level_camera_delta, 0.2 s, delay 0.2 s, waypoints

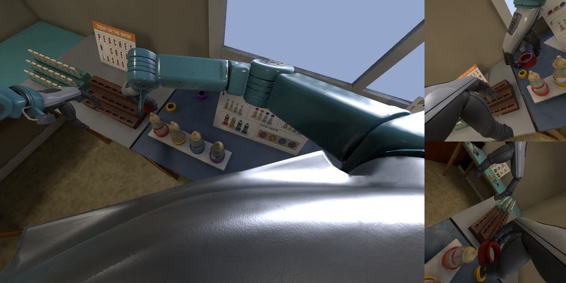R -240 423 346, 8 98 19, -92 0 39, 47, tips 15 12 124, 22 74 125, 4 74 125. L -394 391 273, 0 100 -1, -10 -1 -100, 68, tips 15 -5 125, 22 -88 126, 4 -88 125. Base. Camera 645, 0 91 42, 100 0 0

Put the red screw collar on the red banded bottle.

R492528500500499501486t501520497i499488497m500492498 L501501500500501500501t500500500i500500500m500499500 B500500500
